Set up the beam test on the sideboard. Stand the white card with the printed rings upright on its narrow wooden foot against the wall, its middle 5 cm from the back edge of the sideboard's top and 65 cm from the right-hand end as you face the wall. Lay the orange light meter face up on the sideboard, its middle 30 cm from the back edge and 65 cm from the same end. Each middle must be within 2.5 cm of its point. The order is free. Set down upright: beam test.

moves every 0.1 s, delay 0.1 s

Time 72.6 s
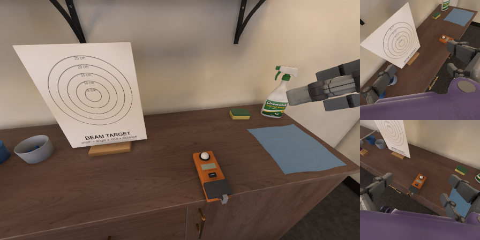C535 R554524304449561560583517553128e643541237 L422509297542565564583501445128e363535216

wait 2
R500501501
R501502504500501501500
R502503506499502502500e499506504
R503504508499502502500e498508507
R503505510499502502500e499510506
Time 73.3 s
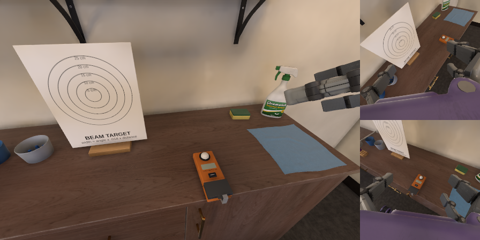C535 R555525306449561561584519551128e642543238 L422509297542565564583501445128e363535217

R503507512498503503500e498510507
R503509514498504503500e497510509
R502510516498504503500e497513511
R501511518498504504500e496515512
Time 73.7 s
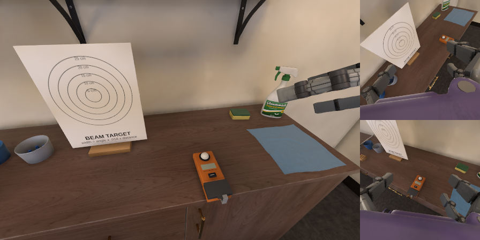C535 R556529313449560562585525546128e641548242 L422509297542565564583501445128e363535216

R500512519498504504500e495516514
R498515520497505504500e494518517
R496516522497505504500e492516519
R493517523497504504500e490516521
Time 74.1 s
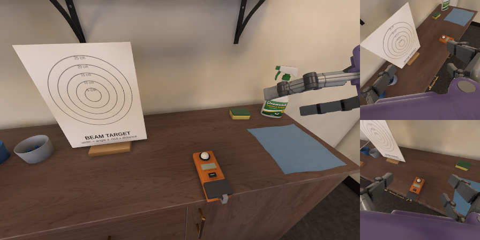C535 R555536322450560562586532539128e639555249 L422509297542565564583501445128e363535216

R490518524497503503500e489517524
R487519524497503503500e488515524
R483519524496503503500e487515526
R480519523497503502500e484515529
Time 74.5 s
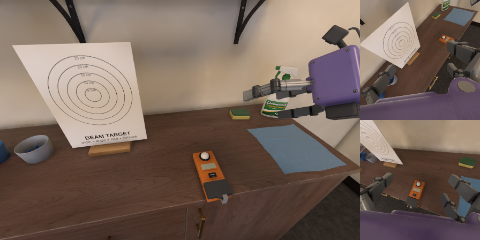C535 R550543331449561561586538534128e633562260 L422509297542565564583501445128e363535216

R476519523497502501500e482514531
R472519522e481511530
R468518520498501500500e480508531
R466517518499501499500e477507533
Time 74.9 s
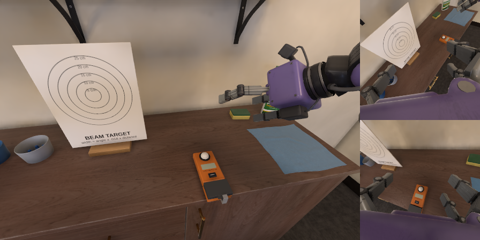C535 R539552341450563560586540530128e625567274 L422509297542565564583501445128e363535216

R464515517500500498500e475504533
R462514515500500497500e476501532
R461513513501499497500e475497531
R461511510502499496500e474496530
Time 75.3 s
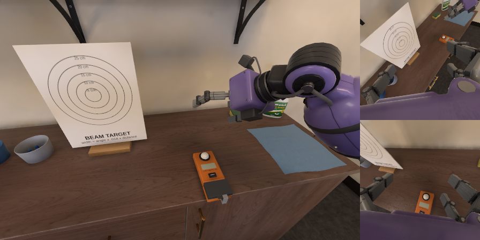C535 R523558349453565559588537529128e614567289 L422509297541565564583501445128e363535216

R461509509503499496500e475493528
R462508507504499495500e474490527
R464507505505498495500e476489524
R466505504505498495500e477487522
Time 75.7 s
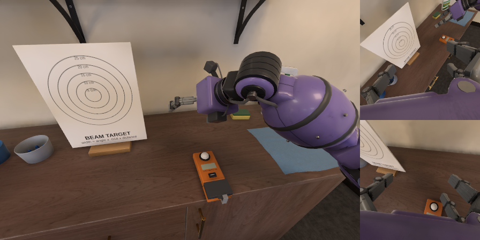C535 R504563353457566562590527533128e603563301 L422509297542565564583501445128e363535216

R469504503505499495500e477485521
R472503502506499495500e480484518
R474502502506498495500e480484516
R477501502506498495500e481484514
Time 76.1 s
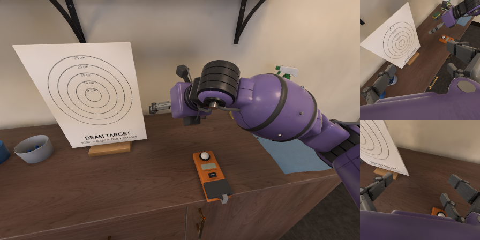C535 R491564354462564567592517536128e593556310 L422509297542565564583501445128e363535216

R480501501506499495500e482485513
R483500501507499496500e486485510
R485500501506499496500e487486509
R487499500505499497500e488488507
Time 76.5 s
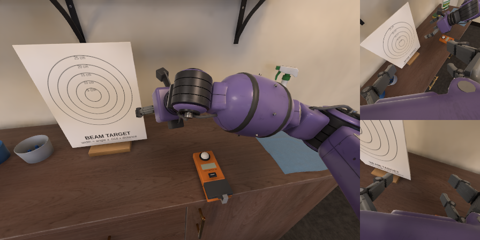C535 R483564355465559573592506539128e586549315 L422509297542565564583501445128e363535216

R490499500504499497500e490490505
R493499501503499498500e493491504
R494500501503500499500e495493503
R496500500502500499500
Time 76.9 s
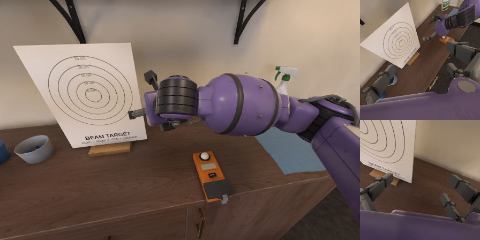C535 R479564355467557575592501540128e582545317 L422509297542565564583501445128e363535216

hold
hold
hold
R500500500500500500460 L498503502500499500460
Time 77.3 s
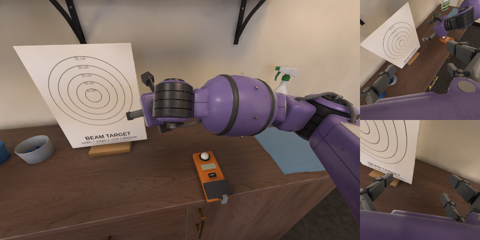C535 R478565355467556576592500540128e581546317 L422510297542565564583501445128e363536216

R500500500500500500460 L495508505500498500460
R500500500500500500460 L490516510501496500460
L486523515501494499500
R500500500500500500460 L482530519502493499500
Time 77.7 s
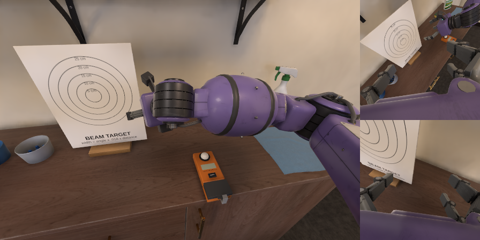C535 R478565355467556576592500540119e581546317 L419515300539564566586501449128e363542216

R500500500500500500460 L479534522502492500500
R500500500500500500460 L478536523502491500460
R500499500500500500460 L478537523502491500460
R500500500500500500460 L478536523502491499460
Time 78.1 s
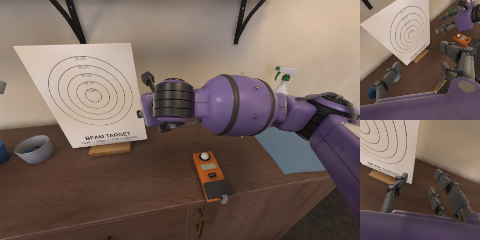C535 R478565355467556576592500540052e581545317 L410530310531562572591501459088e364555214

R499500501501500500460 L478536523502490499460
R499500501500500500478 L477537523502490500460
R500500500 L477537524502490500460
L477536524502490499460
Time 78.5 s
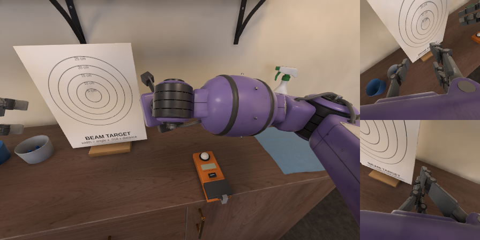C535 R478565355467556576592500540000e581546317 L400546320521560577596501473041e367565211

L478536523502491499469
L478536523502491500500
L478536522502491500500
R500500500501499500500 L480531520502492499500
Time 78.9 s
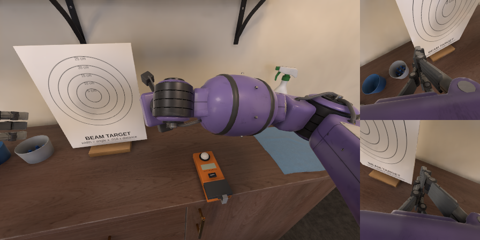C535 R478565355467556576592500540000e581546317 L390563331511557581599501486000e369573210

L484525516501493499500
R500500500500500500500 L489517511501495500500
L494510507501497501500
L497504503500498500500
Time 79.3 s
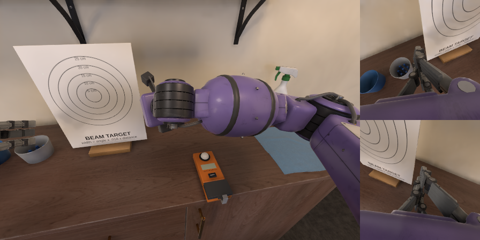C535 R478565355467556576592500540000e581546317 L384573337505556583600500494000e371577212

L499501501500499500500
hold
L500500500
hold
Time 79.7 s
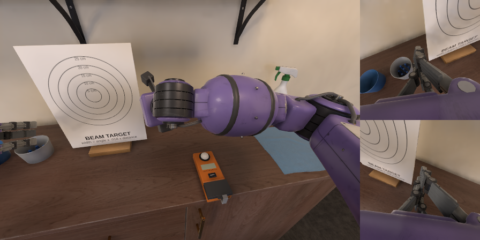C535 R478565355467556576592500540000e581546317 L383573338503556583600500496000e371577212

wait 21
R500500501 L500500502
R498500507 L500500508
R495500515 L500499516
R490499525 L501499527
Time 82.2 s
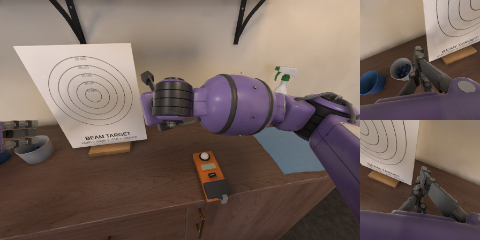C535 R477565359467556576592500540000e580546318 L383573341504556583600500496000e371576215

R487498532 L501499535
R486499533e487497505 L502499536
R487499528 L504498532
R487498518 L507498521
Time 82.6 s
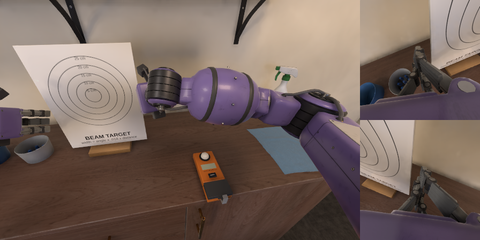C535 R471564372467556576592500540000e575545319 L384572356504556583600500496000e372574229

R487499507 L510498511
R487499500 L512500505
R487499498 L513500503
R488500498 L512500503
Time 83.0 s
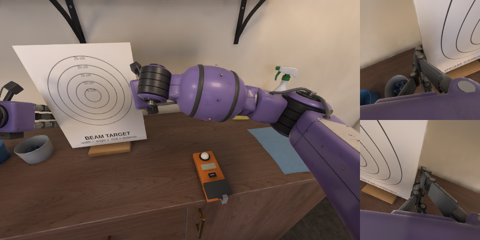C535 R466564374467556576592500540000e569545321 L389572360503556583600500496000e373574234

R487500497 L513500503
R489500497
R490499496 L509500501
R491497496 L508497501
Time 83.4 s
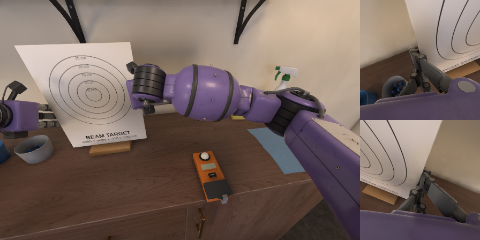C535 R465564374468556577592499539000e567545321 L390572360503556583600499496000e374575234

R492493496 L508493501
R492486496 L508486501
R491483495 L508482501
R491485495 L509484501
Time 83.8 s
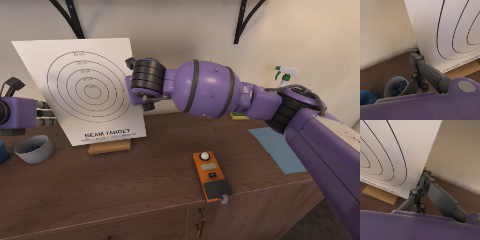C535 R465559374468556577592499539000e567543322 L390567360503556583600500497000e373572236

R491490496 L509489501
hold
R491498496
R491499495 L509498501
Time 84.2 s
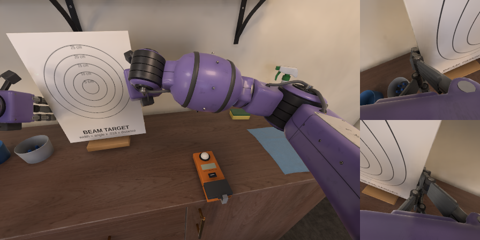C535 R465556374469556577592499539000e566542322 L390565360502556583600501497000e373571236

hold
L509498502
R494499498 L512498504
R498499502 L516498508
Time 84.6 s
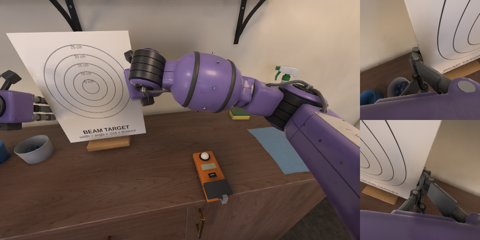C535 R466556375469556577592498539000e567542322 L391565360502556583600501497000e373571237

R505499508e507497499 L523498514
R511500514e514497497 L529499519
R518500520 L536499525
R522499523 L540497529
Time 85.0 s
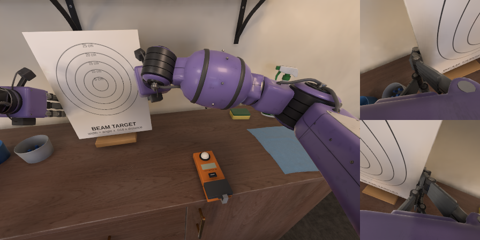C535 R474556382469556577592498539000e574540320 L399565368503556583600501497000e376571246

R524500525 L543498531
R524499526 L543498531
R525499526 L543498531e527505538
R525499526 L543498531
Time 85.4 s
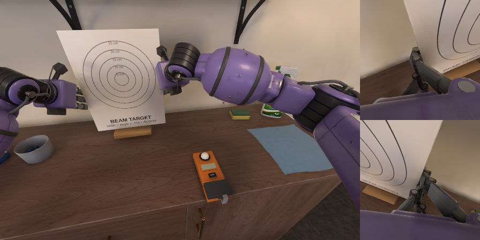C535 R490556397468556577592498539000e584540316 L415565383502557582600501497000e385572262

R525499526 L543498531
R524500526 L543498531
R524499526500499502500e509497496 L543498531
R524498526e507495497 L543497531
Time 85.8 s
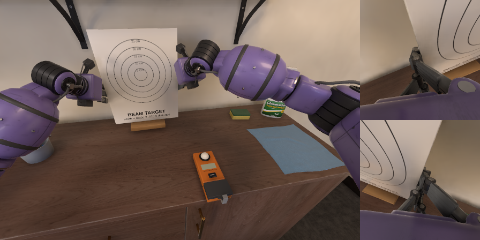C535 R503556408468556576592498539000e590539314 L428565394503557582600500497000e397572276

R524498526e506497497 L543497531
R524499527 L543497530
R524499527 L543498529
R522500525 L541499528
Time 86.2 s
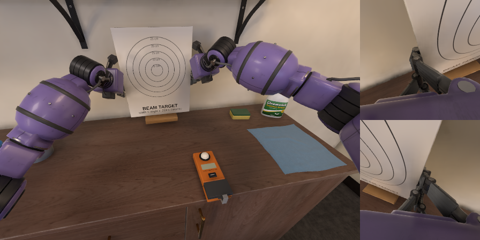C535 R518556421468556576592499539000e592538312 L442565407503557582600500497000e410568288

R517504520 L536504524
R510509515 L530509518
R503512509 L522511512
R497513504 L517511507
